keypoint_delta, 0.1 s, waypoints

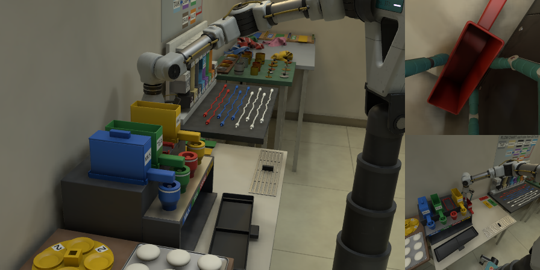R -145 635 1420, 0 100 -1, -24 -1 -97, 61, tips 0 -45 199, 27 18 198, -27 18 198. Base. Camera 742, 1 37 93, 100 -3 0

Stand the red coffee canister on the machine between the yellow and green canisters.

R500442501495501483503500512t500528495i492478496m509479496 B500500500
